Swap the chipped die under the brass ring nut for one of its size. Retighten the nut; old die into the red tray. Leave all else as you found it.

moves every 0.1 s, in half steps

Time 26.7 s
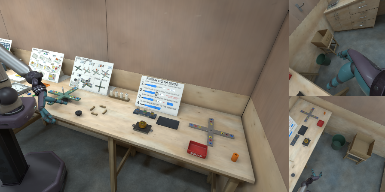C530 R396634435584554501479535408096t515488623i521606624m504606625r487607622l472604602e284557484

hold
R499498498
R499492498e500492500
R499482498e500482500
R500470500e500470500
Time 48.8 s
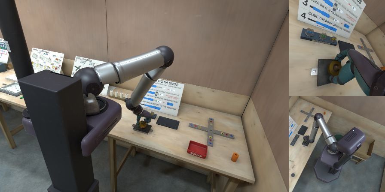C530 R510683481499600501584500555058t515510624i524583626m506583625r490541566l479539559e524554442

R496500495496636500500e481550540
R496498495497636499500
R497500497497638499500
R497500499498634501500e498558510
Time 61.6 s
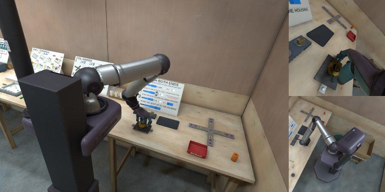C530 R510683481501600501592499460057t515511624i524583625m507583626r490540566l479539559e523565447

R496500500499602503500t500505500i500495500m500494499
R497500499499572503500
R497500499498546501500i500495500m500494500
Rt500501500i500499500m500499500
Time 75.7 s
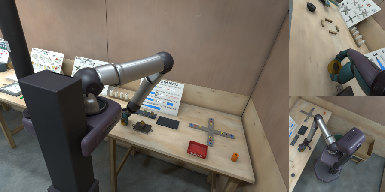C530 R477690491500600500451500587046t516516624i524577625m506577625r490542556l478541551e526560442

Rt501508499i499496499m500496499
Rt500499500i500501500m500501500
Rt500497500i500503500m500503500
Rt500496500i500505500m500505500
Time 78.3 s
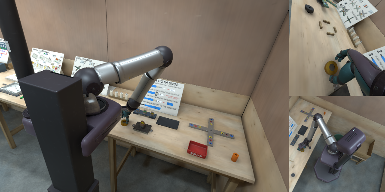C530 R479683491502600500455501589061t515509624i524584625m506585625r490540566l478540559e524554443

R539442484501534478500
R553444480501544469500t500506500i500493500m500494500e402400569
R563450478502552462500t500512500i500487500m500488500e392416571
R570456475502556457500t500512500i500487500m500488500
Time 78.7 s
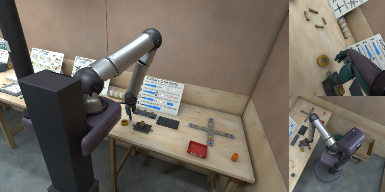C530 R488674488519598499479505598044t515517624i524575625m506577626r490540566l478540559e510537452

R574468475502558457500t500511500i500488500m500488500
R576480474502560457500t500509500i500496500m500494500
R572492476502556457500t500503500i500496500m500494500
R564502477501552460500t500503500
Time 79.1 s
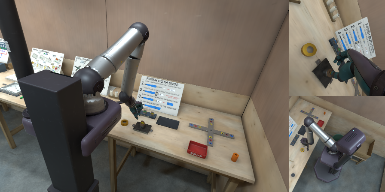C530 R501670484540591491514504599027t515526625i524567625m506567626r490540566l478540559e495533462

R553514480500542467500t500503499i499497500m500497499e457542546
R539526484500532476500t501512497i499494499m500494498r500500498l501500499
R524532491500520485500t500504499i499499500m500498499r499500500l501500500
R513534494500512491500t501508498i500497499m500496499r500500498l501500499
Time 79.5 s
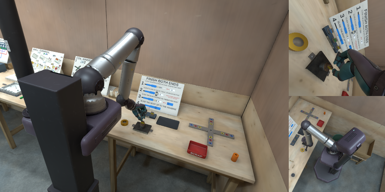C530 R508674481550585483532501595015t516533623i523563625m506563624r490540565l479540559e490540469

R505526498t499495502i500503501m500503501r500500501l500499501
R501518497501504497500
Rm500504501l500500501
R501504497
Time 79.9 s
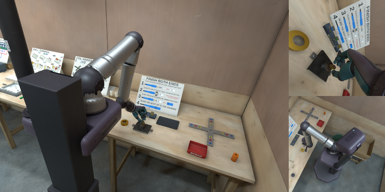C530 R509677481551584482534500594022t515529625i523566626m506565625r490540566l479539559e489545471

Rt500499500
hold
hold
R499500498
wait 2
R499504498t500503500i500498500m500499500
R499508498t501509498i500495499m500496499r500500499l500500499
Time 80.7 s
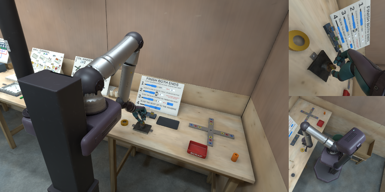C530 R509677481551584482534500594022t515529624i523566626m506566625r490540566l479539559e489545471

R501510497t500503499i500498499m500499499r499500500l501500500
R501508497t501509498i500495499m500495499r500500498l500500499
Rt500499500i500499500m500500501r500500501l500500501
Rt501507498i500496499m500496499r500500499l500500499
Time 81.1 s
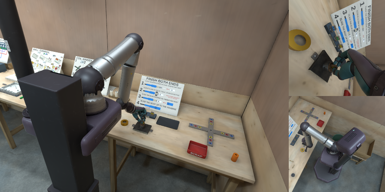C530 R509679481551584482534500594010t516536623i523560625m506562624r490540565l479539559e489547471

Rt501513496i499493498m500494498r500500497l501500497
Rt501511496i499494498r500500497l501500497
Rt501512496i499494498m499495498r500500497l501501497
Ri499494498r500500497l501501498
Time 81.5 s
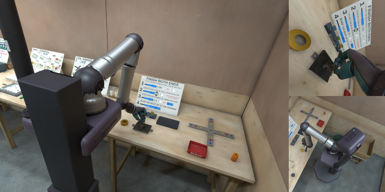C530 R509679481551584482534500594004t516540622i523558624m506559624r490540562l479540556e489547471

Rt501512496i499493498m499494498l500500498
Ri499492498r500500497l500500498
Rl500500498
Rt502513495m500493497r500501497l500501498
Rt502514495i499492497l500501498
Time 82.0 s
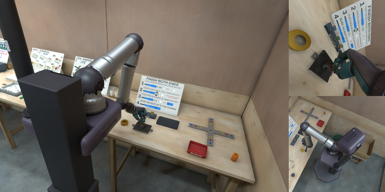C530 R509679481551584482534500594003t516540622i523558625m506558624r490540558l479541552e489547471

hold
hold
R499496498r500502499l500501499
R499490498
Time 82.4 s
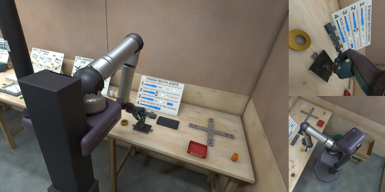C530 R509679481551584482534500594003t516540623i523558625m506558624r490542556l478542551e489547471

R499478498
R503466497
R510450493
R523440487500502500500
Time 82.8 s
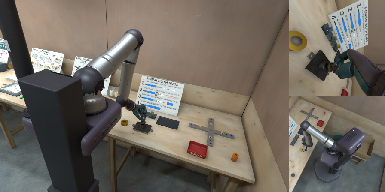C530 R509673481551584482534500594003t516540623i523558625m506558624r490542556l478542551e489542470

R544442476500504500500
R567450463500506500500e535448456
R591464449500508500500e553464447
R606476443500510500500e563474445
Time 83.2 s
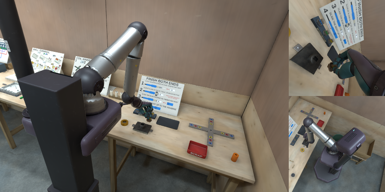C530 R521665475550584480537500593003t516540623i523558625m506558624r490542556l478542551e493533463

R614486437500510500500e566486443
R616492436500510500500e565492444
R618496435500510500500e566498441
R616500436500510500500
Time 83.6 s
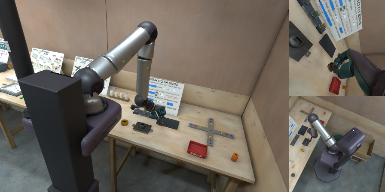C530 R541664464548584477543500590003t516540623i523558625m506558624r490542556l478542551e505531454

R616502436500510500500
R616502436501510497500
R616502436501510497500
R616502436500510500500
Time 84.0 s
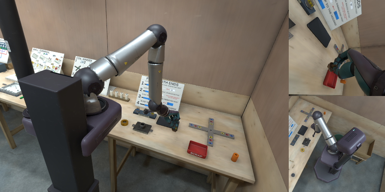C530 R560664454548584474548500588003t516540623i523558625m506558624r490542556l478542551e514532444

R616502436500510500500
R614502437500510500500e551516433
R609508439502508499500
R602514444502506499500
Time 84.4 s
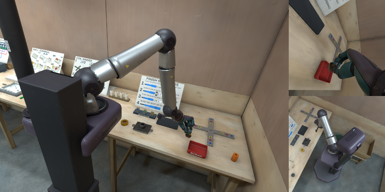C530 R580666443546584472553500585003t516540623i523558625m506558624r490542556l478542551e523534433

R591524449500504500500
R582532454
R568536460
R557534465
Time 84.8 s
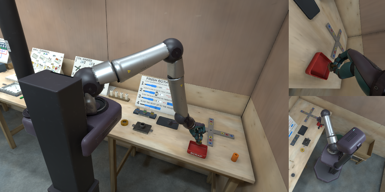C530 R594672436545584471554501584003t516540623i523558625m506558624r490542556l478542551e530541425

R538526476
R522514486
R510506493t501514494i498491497m500494498r499501500
R505502496
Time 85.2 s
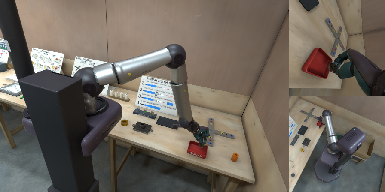C530 R598674433545584471554501584003t516540623i523558625m506558624r490543556l478542551e533546421

R503502497
hold
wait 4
R496496500
hold
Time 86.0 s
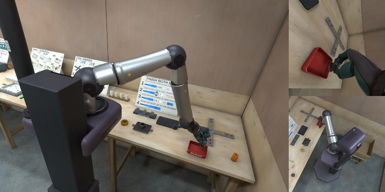C530 R599675433545584471554500584003t516540622i523558625m506558624r490543556l478542551e533547420

hold
hold
R490500502
R482504508
R473518512
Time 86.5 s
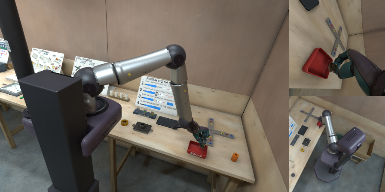C530 R598675434545584471554500584003t516540622i523558625m506558624r490543556l478542551e533547421

R471532513
R476542509
R486542504
R494530501
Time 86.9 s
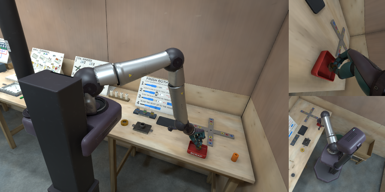C530 R594681435545584471554501584003t516540622i523558625m506558624r490543556l478542551e533552425

R497518499t501510497i499493498m500495498
Rt500504499i500497499m500498499
R497502499t500499500i500501500m500501500
R497500499t500497500i500503500m500503500
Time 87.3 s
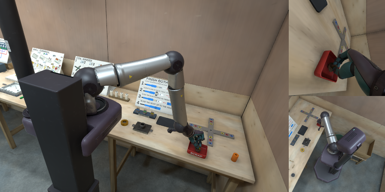C530 R594684435545584471554500584005t515539623i523558625m506559625r490543556l478542551e533554425

Rt500496500i500505500m500505500
Rt500491500i500507500m500507500r500498503l500498504
Rt500492501m500505500r500499503l500499503
Rt500494501i501503500r500498506l501498506
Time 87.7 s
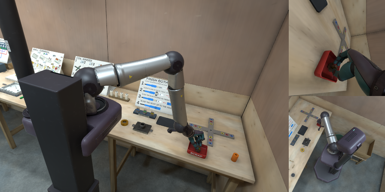C530 R594684436545584471554500584020t515531623i523565625m506566625r490542558l478540553e533554425

Rt500497501r500499503l501500503
Rl500500503
Rt500499500r500500502l500500502
hold
Rr500500502
Rr500500502l501500501
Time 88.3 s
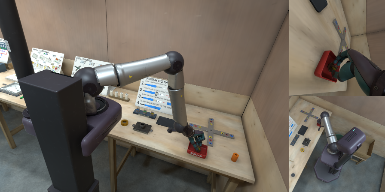C530 R594684436545584471554500584024t515528624i524566625m506566625r490541564l478540559e533554425

Rr500500502
R497494499t500502500l501499501
R497486499t501508498i499497499m500497499r500500499l500500499
R495470502t500503500i500499500m500499500r500500501l500499500
R490454507503500501500t500509498i499496499m500496499r500500499l500500499
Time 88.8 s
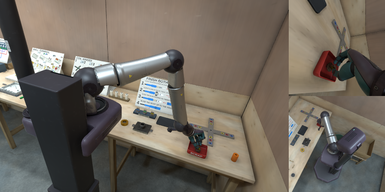C530 R594682436545584471554500584017t516532623i524564625m506565624r490541565l479539559e533553425

R480442523503500503500t499496501i500502501m500502501r500500501l500500501
R464442541503498507500i500501501m500501501
R447448566506494513500
R429460585507492516500e473446517
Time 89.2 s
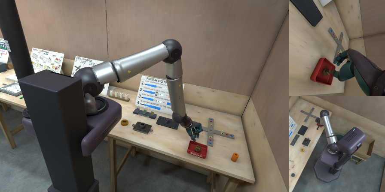C530 R587673444542587474552501585021t515529624i523565626m506566625r490541566l478539559e529543427

R418470599508492518500e472456521
R413478603508492518500e473466528
R412484606509492520500e473474532
R412492606511492519500e476484533
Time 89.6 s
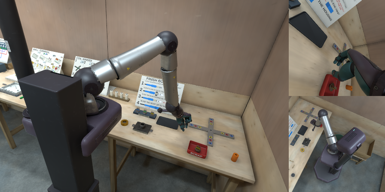C530 R573669461533592480548502588022t515529624i523565626m506566625r490541566l478539559e525536431

R412498606511492519500
R412500606511492519500
R412502606509492520500
R412502606509492520500
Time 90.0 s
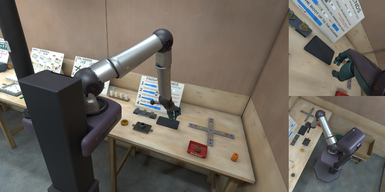C530 R558670480523596487544502590022t515529624i523565626m506566625r490541566l478539559e521535437

R412504606508492518500
R412504606510492517500
R413506603510492517500
R415506603511492519500
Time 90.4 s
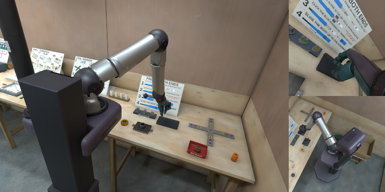C530 R543671498513599493539501592022t515529624i523565626m506566625r490541566l478539559e517537445

R422510595510492517500
R431516584507492516500
R443524568507494515500
R457528550506494513500
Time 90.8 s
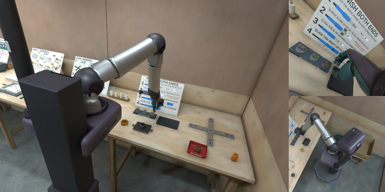C530 R531674513504600498535501594022t515529624i523565626m506566625r490541566l478539559e515542450

R471524533506496508500
R484516518504498505500
R491510509503500503500
R494506505
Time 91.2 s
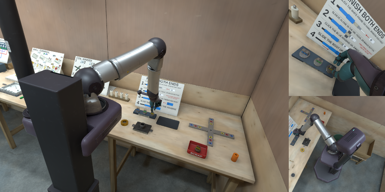C530 R528678517501600500534500594022t515529624i523565626m506566625r490541566l478539559e516547450

hold
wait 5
R501500497
hold
hold
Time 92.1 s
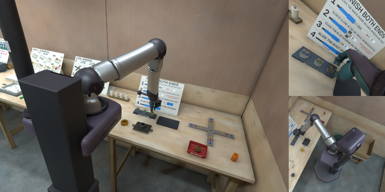C530 R528678517500600500534500594022t515529624i523565626m506566625r490541566l478539559e517548450

R499498498
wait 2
R499506498
R499516498
R499526498
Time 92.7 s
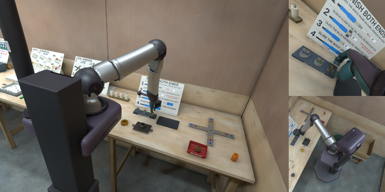C530 R528680517500600500534500594022t515529624i523565626m506566625r490541566l478539559e517548450

R499530498t500504500i500494500m500495500
R499528498
R499520498t500504500i500494499m500495500
Rt500504500i500494499m500495500
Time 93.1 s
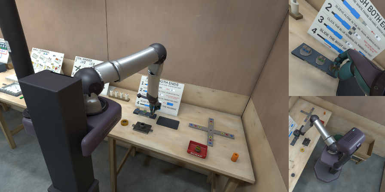C530 R528684517500600500534500594012t515533624i523559625m506560625r490541566l478539559e518553451

Ri500495500m500495500
Rt500503500i500496500m500495500
Rt500504500i500501500m500495500
Rm500500499
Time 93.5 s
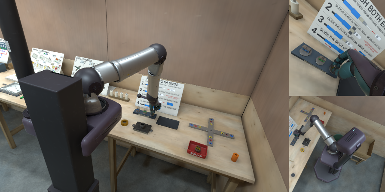C530 R528684517500600500534500594006t515536625i524557626m507556626r490541566l478539559e518553451

Rt501508497i499494498m500496497l501500499
Rt502516493i498489496m499491495r500500497l501500497
Rt503523490i497486495m499487494
R499496498r500500497
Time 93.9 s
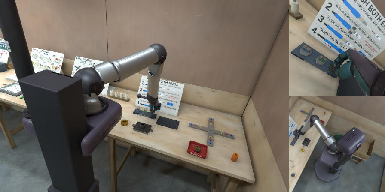C530 R528685517500600500534500594003t515537624i523555625m507555625r490541563l479539557e518554451

R499492498r500500497l501500498
R499482498l501501498
R499468498r500500497l500501498
R495454489r500501497l500500498
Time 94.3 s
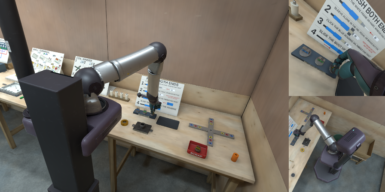C530 R528681517500600500534500594003t515537624i523555625m507555625r490541560l479540554e517551451

R487442475
R477442454r500501497l500501498
R462452427
R450470404e515454456
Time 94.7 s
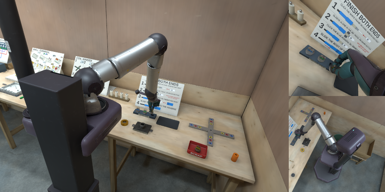C530 R523673508501600500534500594003t515537624i523555625m507555625r490542557l478541552e517541447

R442486388r500501499l500501499e522472452
R440500384e526486455
R443510390
R453514407
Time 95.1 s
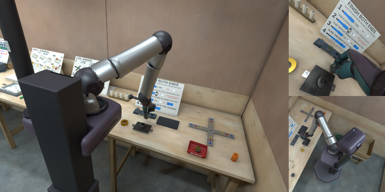C530 R514673490501600500534500594003t515537624i523555625m507555625r490542556l478542551e521537440

R463516429
R476514452
R485510472
R493506485
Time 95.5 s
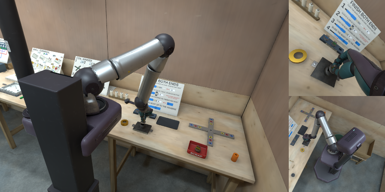C530 R510675482500600500534500594003t515537624i523555625m507555625r490542556l478542551e523540437

R497502493
hold
hold
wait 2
R497500497505500496500
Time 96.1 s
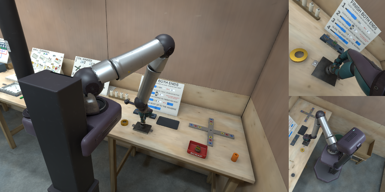C530 R510676481500600500534500594003t515537624i523555625m507555625r490542556l478542551e523540437

R493502494512500483500
R489506490521500475500
R486506489523500469500
R490506492520500476500
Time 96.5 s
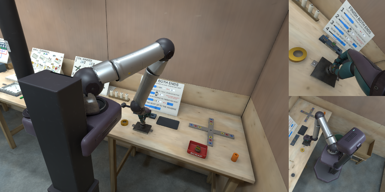C530 R509676481512599509533487593003t515537624i523555625m507555625r490542556l478542551e524546439

R495506494512500483500
R498504496506500493500
R497502497
R495500498
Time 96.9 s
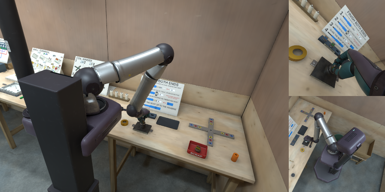C530 R509677480519597514532480593003t515537624i523555625m507555625r490542556l478542551e525550441

R494500496
R493500494
R494498496498500501500
R497500497496500506500
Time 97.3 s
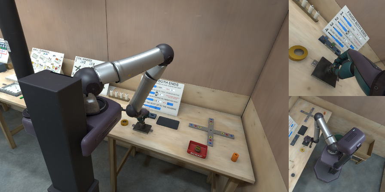C530 R508677480518597514532480593003t515537624i523555625m507555625r490542556l478542551e525551441

R500500500491500513500
R505502502486500517500
R509502505483500521500
R510504507483500521500t502523490m498490495r499501499
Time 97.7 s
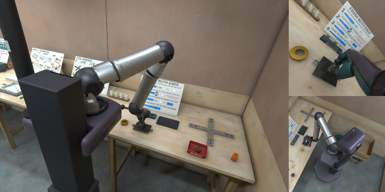C530 R508678480510599508533489594003t515537624i523555625m507555625r490542556l478542551e524547440

R510506507485500520500
R509506505487500515500
R505508502
R502506499497500503500
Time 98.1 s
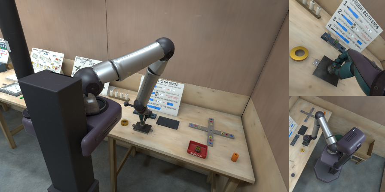C530 R509679481501600500534500594003t514538624i523555625m505555625r489543556l478542551e524544439

hold
hold
hold
R499498498
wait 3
R499500498t501514495i499493497m500494497
Rt500502500i500499500m500499500
